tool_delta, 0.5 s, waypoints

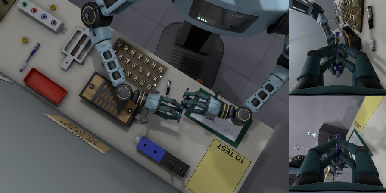R 120 1033 56, 94 7 -34, -17 95 -25, 6, tips 19 -11 131, 19 11 131, -19 11 131, -19 -11 131. L 152 1051 107, -95 7 30, -2 95 -30, 5, tips 19 10 131, 19 -11 131, -19 -11 131, -19 11 131. Base. Camera 1186, -1 99 11, 100 1 0

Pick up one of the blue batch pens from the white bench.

R500500500500500500510t500495500i500505500m500505500r500495500 L500500500500500500495t500491496i500514494m500513494r500488495 B500500500
